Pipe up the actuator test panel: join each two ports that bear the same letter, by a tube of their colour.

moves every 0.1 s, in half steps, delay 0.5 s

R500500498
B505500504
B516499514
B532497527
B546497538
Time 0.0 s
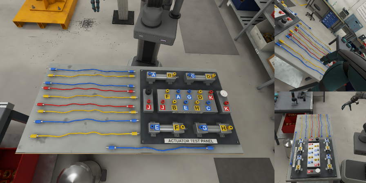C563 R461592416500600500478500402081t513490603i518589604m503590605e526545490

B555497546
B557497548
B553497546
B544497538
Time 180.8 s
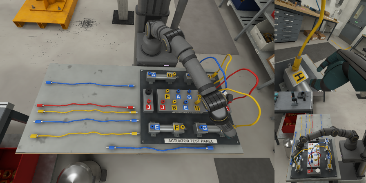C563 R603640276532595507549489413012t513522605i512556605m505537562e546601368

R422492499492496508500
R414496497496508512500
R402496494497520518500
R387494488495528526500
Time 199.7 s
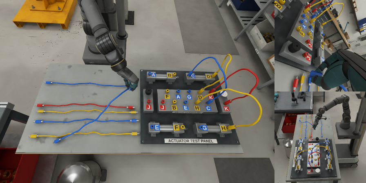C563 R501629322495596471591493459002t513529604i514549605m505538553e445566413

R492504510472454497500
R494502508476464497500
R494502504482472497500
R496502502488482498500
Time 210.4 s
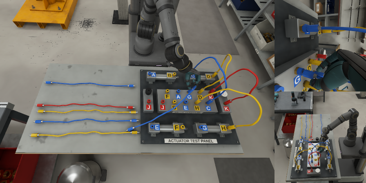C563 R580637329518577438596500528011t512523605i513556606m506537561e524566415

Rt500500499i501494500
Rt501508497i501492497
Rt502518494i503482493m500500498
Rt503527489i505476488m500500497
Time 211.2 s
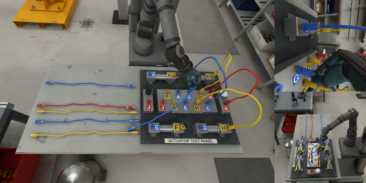C563 R580637329518577438596500528000t513530605i514546606m506537562e524566415

R500514500
R500518498
R500520498m500500498
hold
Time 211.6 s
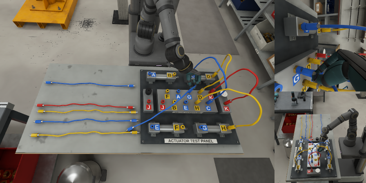C563 R580637329518576438596500529000t512532605i513546606m506537559e524566415

hold
Ri505474487m500500498
hold
hold
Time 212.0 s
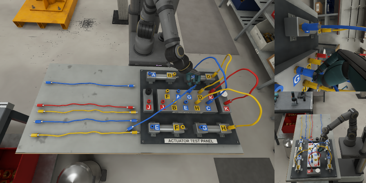C563 R580638329519576438596500528000t511533604i513547606m506537556e524566414

hold
hold
hold
R494520496
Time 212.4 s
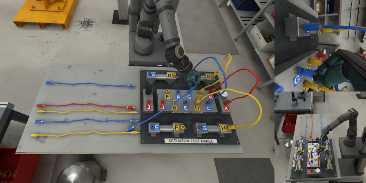C563 R580638329519576438596500529000t510533604i513547606m506537554e524566414

R494522494
R494526494
R496528494
R496524496
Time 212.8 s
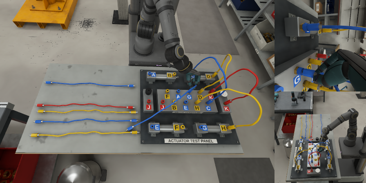C563 R580638329519576438596500529000t510533604i513547606m506537553e524566414

R496526494
R494526494
R494524494
R496514496
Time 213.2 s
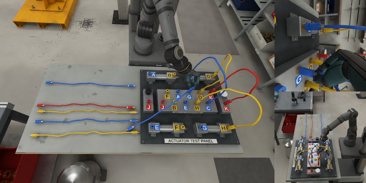C563 R580639329519576438596499529000t510533604i513547606m506537553e524566414

R498502496
R498492498
R498486498
R498486498
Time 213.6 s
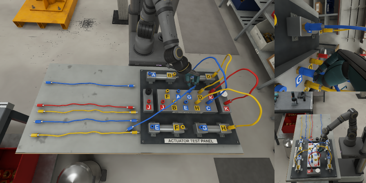C563 R580639329520576438596499529000t510533604i513547606m506537553e524566413

hold
Rt503522490i504476488m500501499
R498492502t503523489i505475487
hold
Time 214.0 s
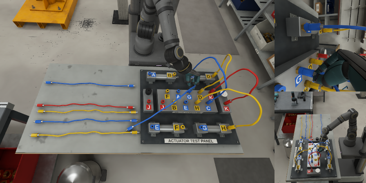C563 R580638329519577438596500529000t511533604i514547606m506537553e524566414

Rt502523489
Rt500515493i503484492m500500502
Rt499500498i500499498m500499506
Rt499489500i499510500m500500506
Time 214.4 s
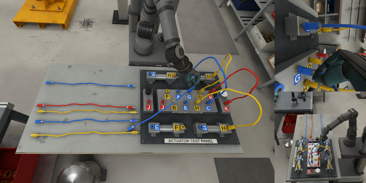C563 R580638328518577438596500528000t514534604i514546606m506538553e524566414

Rt498487501i498511500m500499505
Rt499488501i499512500m500500502
Rt500495500i500505500m500500502
Rt500499500i500501500
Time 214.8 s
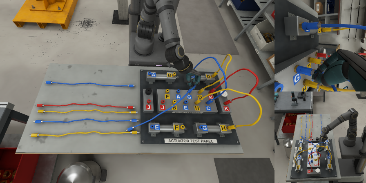C563 R580637328518576438596500528000t514534604i514546605m506537555e524566415

R496498502m500500502
R491480514502502500500i500499500
R481458527502508500500
R457440528506520502500m499500501
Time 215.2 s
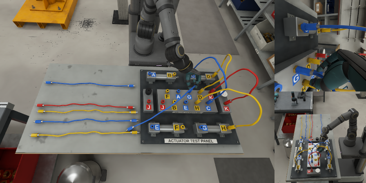C563 R580637329518576438596500528013t513521605i513558605m506537560e524566415

R433432518508534502500
R410438497514544501500m500500501
R397448480516552501500
R391460462518554503500
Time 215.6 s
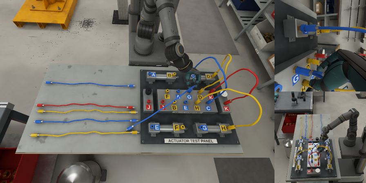C563 R578634331517577439596500527013t513522605i513557605m506537561e525565419

R390468450516556503500
R392480438516556505500
R395490430516556505500
R399502420516556505500
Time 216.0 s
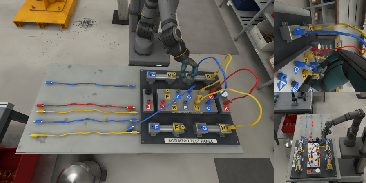C563 R564623332502581442600500503012t513522605i513557605m505537562e528566431

R403514413516556505500
R409530407512554504500
R414542405508554504500
R420556405502552500500
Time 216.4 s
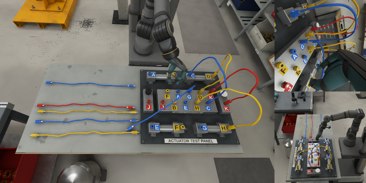C563 R545619322482586453595504470012t513522605i513557605m506537562e527565427

R424566405496552498500
R431578410490550496500
R437582416486548497500
R445582428486542499500
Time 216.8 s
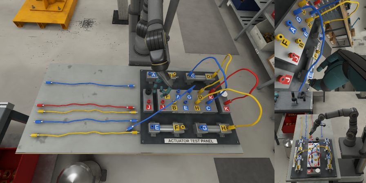C563 R528623307467589470580510441012t513522605i513557605m506537562e520566412

R454576442486534499500
R462568459490524498500
R471556473494516500500
R481536485
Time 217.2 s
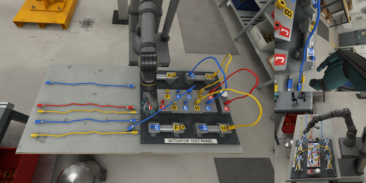C563 R514636292460589478558506419012t513522605i513557605m506537562e515572397

R492518494498504500500
hold
hold
hold
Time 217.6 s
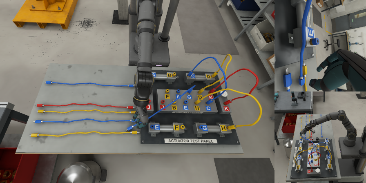C563 R507648283457588480543501410012t513522605i513557605m506537562e516577388

hold
hold
R498510500496498496500
R494522502490498494500
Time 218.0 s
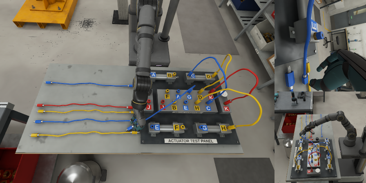C563 R506650283457588480542500409012t513522605i513557605m506537562e516578387

R488536504488498490500
R486540503488498490500
R486534501492500494500
R490524496
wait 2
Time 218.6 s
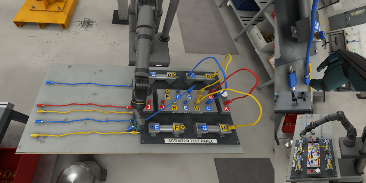C563 R505653283460588476542494410012t513522605i513557605m506537562e514578387

R498500500
Rt500503500i500498500
Rt500505500i500496500
Rt500505500i500495500
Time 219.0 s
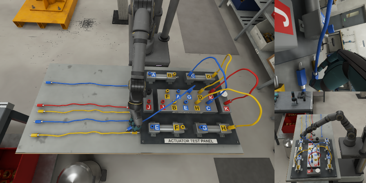C563 R503658282462588473542490410012t513522605i513557605m506537562e512579386

Rt500505500i500495500
Rt500505500i500495500
Rt500505500
Rt501509497i502490497m500500499
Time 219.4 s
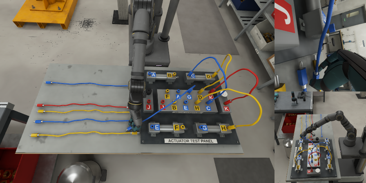C563 R503658282462588473542490410009t513524605i513555605m506537562e512579386

Rt502519492i504481492m500500497
Rt503527487i505473486
R500492500t503526487m500500497
R500480500t505526488i502473486m500500497
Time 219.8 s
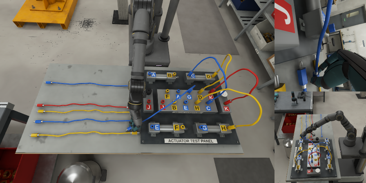C563 R503658282462588473542490410004t513528605i513552606m505537562e512579386

R500454500
R500432500t508526488m500500497
R498426500
R498434500
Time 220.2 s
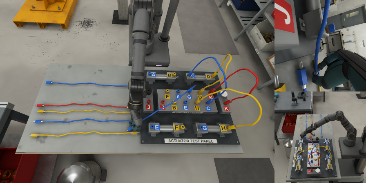C563 R503658282462588473542490410000t510531604i515550605m506537559e512579386

R498460500i505474487m500500498
hold
hold
Rm500501498
